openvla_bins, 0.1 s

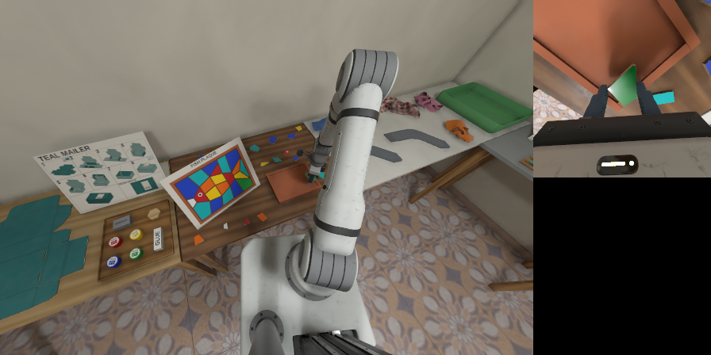R 231 -4 918, 0 56 83, 33 -78 53, 44. Base. Camera 820, 0 -56 -83

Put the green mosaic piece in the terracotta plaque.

129 132 127 127 125 122 93 128 128 128
